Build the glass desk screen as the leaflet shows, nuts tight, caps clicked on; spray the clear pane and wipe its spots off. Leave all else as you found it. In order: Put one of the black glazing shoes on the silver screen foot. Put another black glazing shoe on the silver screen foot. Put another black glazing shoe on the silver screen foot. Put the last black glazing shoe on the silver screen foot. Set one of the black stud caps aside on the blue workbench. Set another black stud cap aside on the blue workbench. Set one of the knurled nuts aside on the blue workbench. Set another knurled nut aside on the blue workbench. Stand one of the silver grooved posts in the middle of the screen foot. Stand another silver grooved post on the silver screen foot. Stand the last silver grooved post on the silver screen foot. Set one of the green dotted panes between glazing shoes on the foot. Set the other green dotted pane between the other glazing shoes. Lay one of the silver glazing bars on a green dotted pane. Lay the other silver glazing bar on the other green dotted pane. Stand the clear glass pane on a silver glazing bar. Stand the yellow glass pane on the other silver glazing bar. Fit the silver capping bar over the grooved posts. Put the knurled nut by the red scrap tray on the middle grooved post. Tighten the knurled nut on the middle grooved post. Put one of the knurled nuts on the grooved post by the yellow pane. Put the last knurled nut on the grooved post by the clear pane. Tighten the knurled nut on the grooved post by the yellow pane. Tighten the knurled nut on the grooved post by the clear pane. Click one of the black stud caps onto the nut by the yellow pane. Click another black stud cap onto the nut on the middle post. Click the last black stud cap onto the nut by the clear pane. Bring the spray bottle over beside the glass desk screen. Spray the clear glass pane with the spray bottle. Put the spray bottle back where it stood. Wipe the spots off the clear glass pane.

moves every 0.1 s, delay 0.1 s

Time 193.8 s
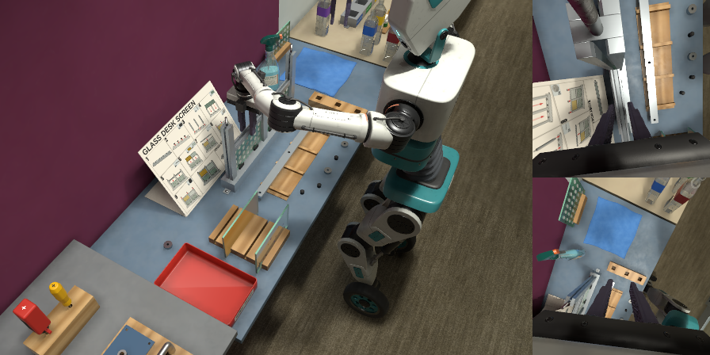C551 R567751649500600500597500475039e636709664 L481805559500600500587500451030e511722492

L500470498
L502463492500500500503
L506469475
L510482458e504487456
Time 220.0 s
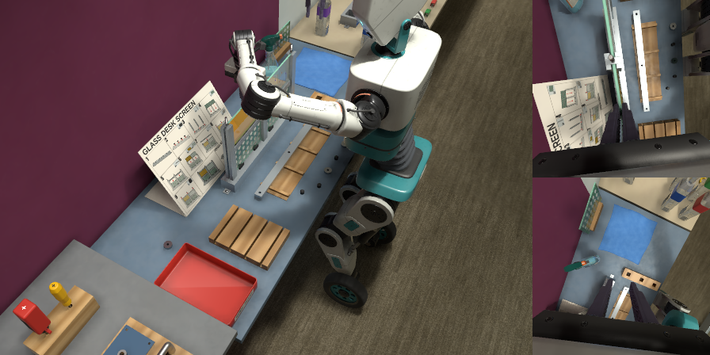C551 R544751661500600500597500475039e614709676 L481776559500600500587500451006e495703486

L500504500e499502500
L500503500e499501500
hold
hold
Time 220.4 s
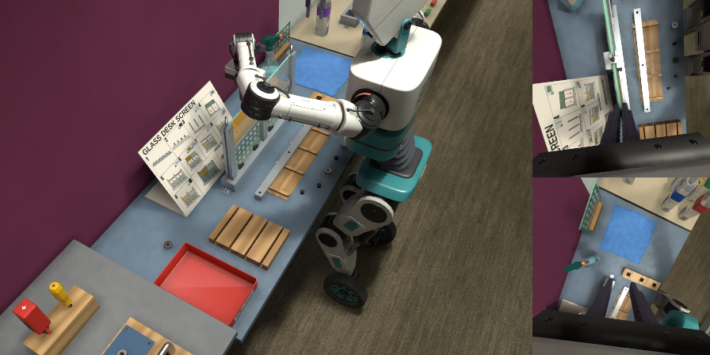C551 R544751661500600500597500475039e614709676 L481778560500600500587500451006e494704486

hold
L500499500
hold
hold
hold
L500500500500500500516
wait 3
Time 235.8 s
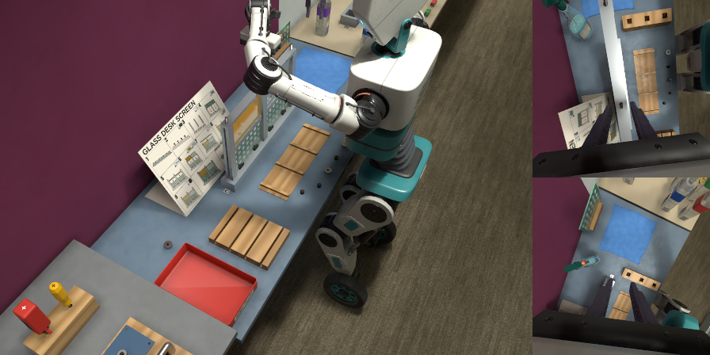C551 R544751661500600500597500475039e614709676 L493759581500600501587500451042e496698506

L468495470497500501500
L463511466496499501500
L461518465496499502500e495510479
L462518465497500502500e496509479
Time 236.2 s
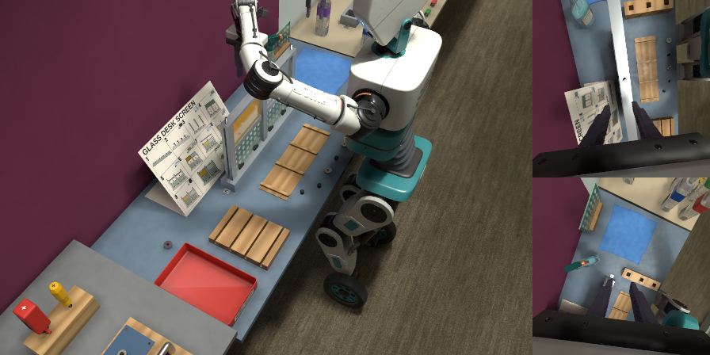C551 R544751661500600500597500475039e614709676 L480755570498600497587500451050e496698499

L463517466497500502500e496510481
L463518465496500502500e497511482
L464518464496500503500e497511483
L465517463497500503500e498511482
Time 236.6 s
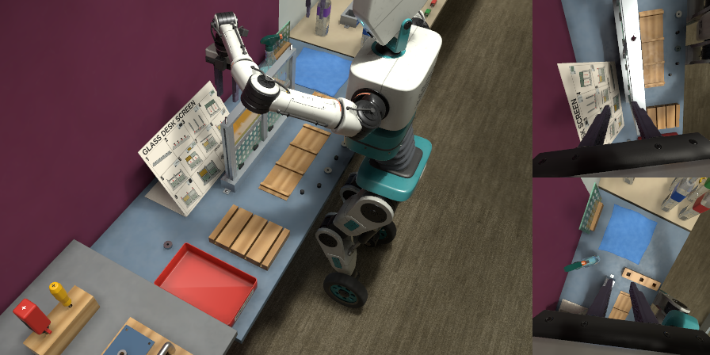C551 R544751661500600500597500475039e614709676 L462764552495600491587500451050e494704488

L466517462497500502500e499510483
L468518461496500502500e500510484
L469518460496500502500e500511484
L471518459497500502500e501511482
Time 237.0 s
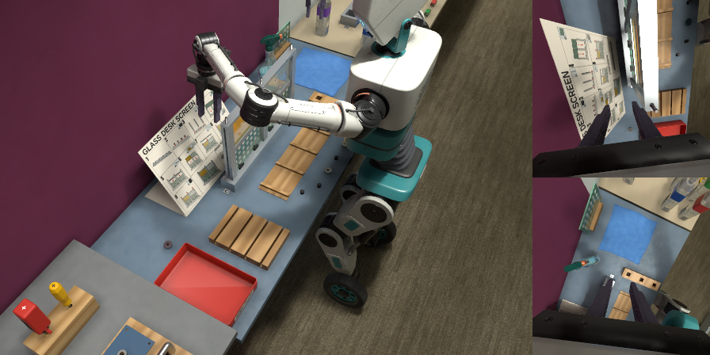C551 R544751661500600500597500475039e614709676 L447771536493599486587500451050e493709481

L473517457497500503500e501510482
L474517456497500503500e501511483
L476517456497500502500e502510484
L477518455496500502500e503509485
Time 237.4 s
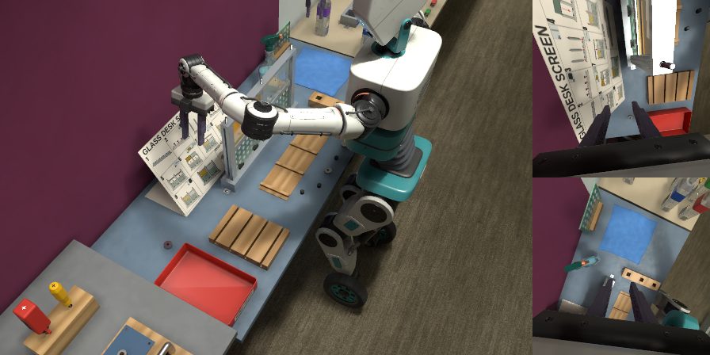C551 R544751661500600500597500475039e614709676 L435779517490598482587500451050e494714473

L479517454496500502500e504510484
L481517453497500502500e505509483
L482518452497500502500
L482518453497500503500
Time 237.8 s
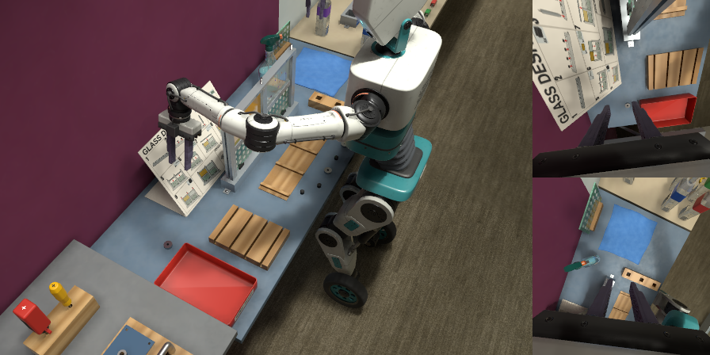C551 R544751661500600500597500475039e614709676 L426787496488597477587500451050e496718467

L483521454497500503500
L484524456497500502500
L485528458497500502500
L486533463497500502500e500512498
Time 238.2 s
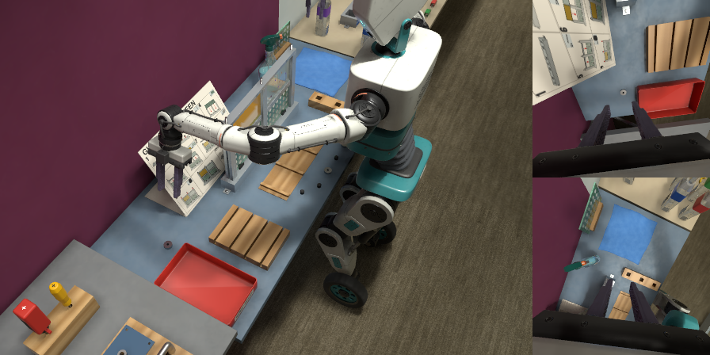C551 R544751661500600500597500475039e614709676 L420795478485595474587500451050e496722463

L488539469497500502500e497513503
L491544478
L495549487
L498550496
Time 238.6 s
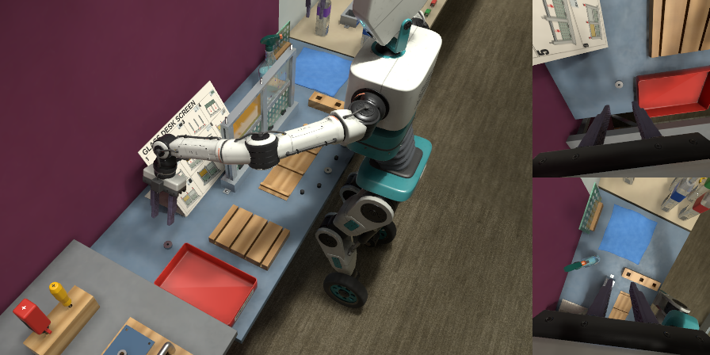C551 R544751661500600500597500475039e614709676 L414815464484594470587500452050e495732465

L499547500
L500539501
L500527501
L499515501
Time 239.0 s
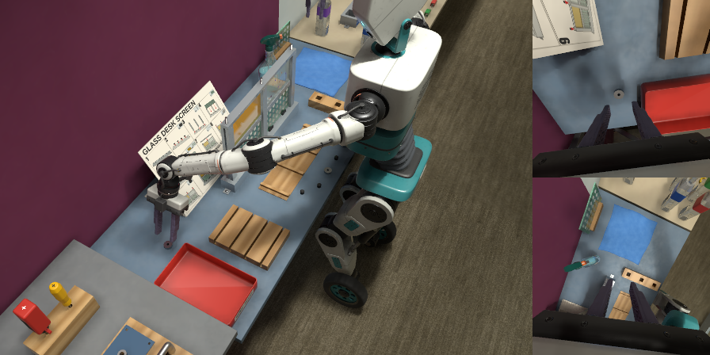C551 R544751661500600500597500475039e614709676 L414834463484594470587500451050e493741470

hold
L500501500
hold
hold
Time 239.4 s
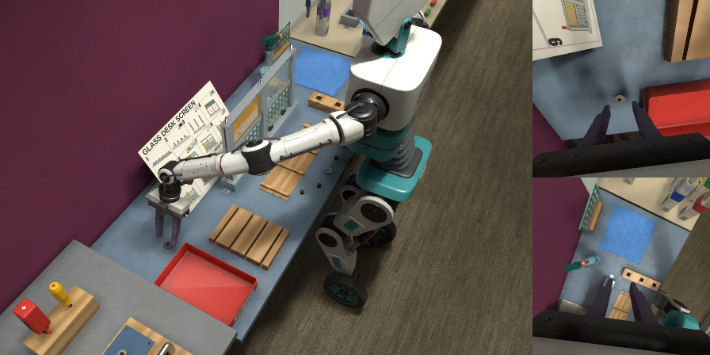C551 R544751661500600500597500475039e614709676 L414836463483594470587500451050e493742471

L499504501499500500500
L499509502
L499516502
L499520501
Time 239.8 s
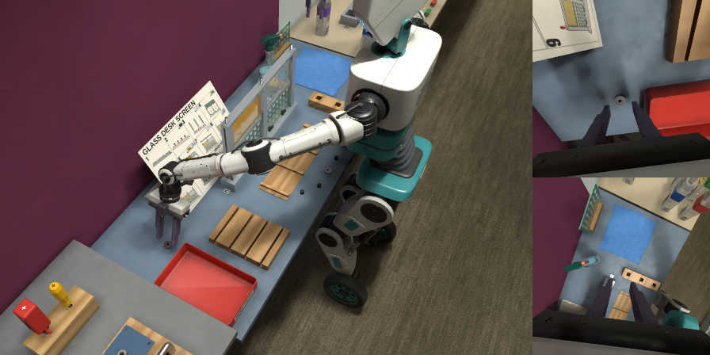C551 R544751661500600500597500475039e614709676 L414839464483594470587500451050e492745474

L500517501
L500511500
L500505499
L500502500
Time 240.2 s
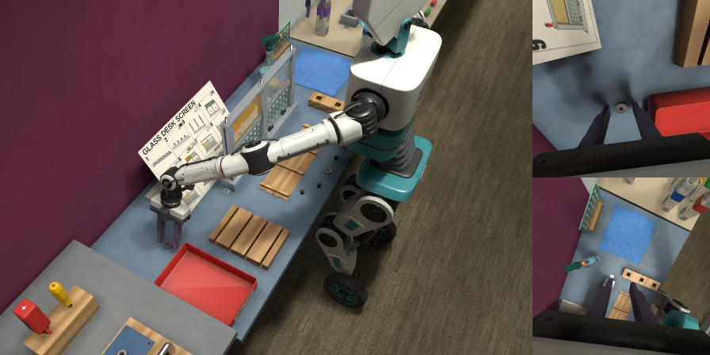C551 R544751661500600500597500475039e614709676 L414845464483594470587500451050e492750477

hold
L500500501500501500460
L500500500500501500460
L499500499500500500460
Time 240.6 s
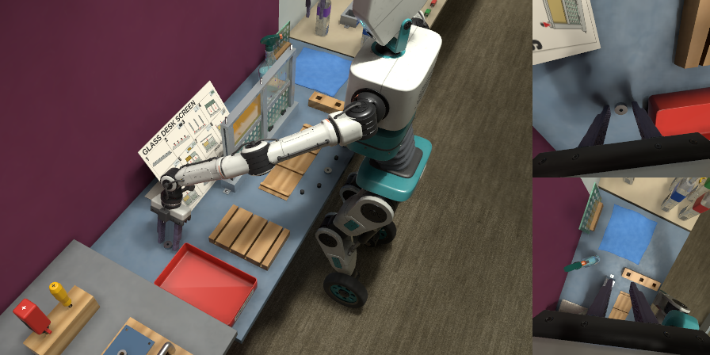C551 R544751661500600500597500475039e614709676 L414846464483594470587500451050e492749476

hold
L500500501500500500460
L500500500500500500490
L500500500500500500490
